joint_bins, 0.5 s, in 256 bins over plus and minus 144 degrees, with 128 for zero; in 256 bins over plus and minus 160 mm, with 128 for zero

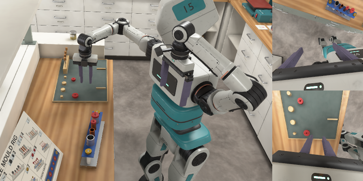R joints 94 85 -90 112 -88 93 -32, 372 -425 126, 0 1 -100, -86 51 0, 40. L joints 161 47 -104 104 -32 114 -115, 252 215 455, 0 0 -100, 0 -100 0, 128. Torso joints 398. Base. Camera 870 970 1169, -41 -69 -60, -88 47 7

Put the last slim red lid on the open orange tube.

123 131 128 111 126 124 108 79 128 128 128 128 128 128 128 255 128 128 128 128
